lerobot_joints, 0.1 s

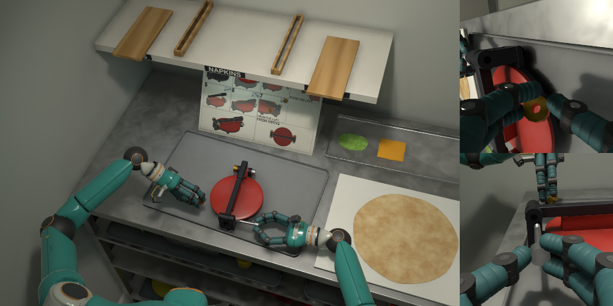R joints 46 44 -35 80 138 -62 3, 493 -62 62, -3 99 -11, 100 3 0, 7, tips 0 -12 145, 12 11 146, -12 12 146. L joints 55 53 -30 86 108 -77 -66, 514 146 68, -1 -76 -65, 11 65 -75, 11, tips 0 18 145, 12 -4 145, -12 -17 146. Torso joints 473. Base. Camera -219 -333 1374, 56 27 -78, 34 -94 -7
{"right_j1.pos": 46.3, "right_j2.pos": 44.1, "right_j3.pos": -34.8, "right_j4.pos": 80.2, "right_j5.pos": 137.7, "right_j6.pos": -62.3, "right_j7.pos": 3.3, "right_grip.pos": 5, "right_thumb_x.pos": 0.0, "right_thumb_y.pos": -12.1, "right_thumb_z.pos": 144.8, "right_index_x.pos": 11.5, "right_index_y.pos": 11.0, "right_index_z.pos": 146.0, "right_middle_x.pos": -11.5, "right_middle_y.pos": 12.1, "right_middle_z.pos": 146.0, "left_j1.pos": 55.0, "left_j2.pos": 53.2, "left_j3.pos": -30.3, "left_j4.pos": 86.0, "left_j5.pos": 107.8, "left_j6.pos": -76.8, "left_j7.pos": -66.0, "left_grip.pos": 9, "left_thumb_x.pos": 0.0, "left_thumb_y.pos": 17.6, "left_thumb_z.pos": 144.8, "left_index_x.pos": 11.5, "left_index_y.pos": -3.6, "left_index_z.pos": 145.0, "left_middle_x.pos": -11.5, "left_middle_y.pos": -17.3, "left_middle_z.pos": 146.3, "t1.pos": 473.2, "forward.pos": 0.0, "left.pos": 0.0, "turn_left.pos": 0.0}

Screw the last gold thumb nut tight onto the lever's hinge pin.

{"right_j1.pos": 46.3, "right_j2.pos": 44.1, "right_j3.pos": -34.8, "right_j4.pos": 80.2, "right_j5.pos": 137.8, "right_j6.pos": -62.3, "right_j7.pos": 3.3, "right_grip.pos": 0, "right_thumb_x.pos": 0.0, "right_thumb_y.pos": 1.9, "right_thumb_z.pos": 138.7, "right_index_x.pos": 11.5, "right_index_y.pos": 1.3, "right_index_z.pos": 141.9, "right_middle_x.pos": -11.5, "right_middle_y.pos": -0.6, "right_middle_z.pos": 140.3, "left_j1.pos": 55.6, "left_j2.pos": 50.1, "left_j3.pos": -29.1, "left_j4.pos": 81.8, "left_j5.pos": 110.0, "left_j6.pos": -81.4, "left_j7.pos": -81.4, "left_grip.pos": 0, "left_thumb_x.pos": 0.0, "left_thumb_y.pos": 14.1, "left_thumb_z.pos": 143.7, "left_index_x.pos": 11.5, "left_index_y.pos": -3.7, "left_index_z.pos": 145.0, "left_middle_x.pos": -11.5, "left_middle_y.pos": -12.1, "left_middle_z.pos": 144.5, "t1.pos": 473.3, "forward.pos": 0.0, "left.pos": 0.0, "turn_left.pos": 0.0}
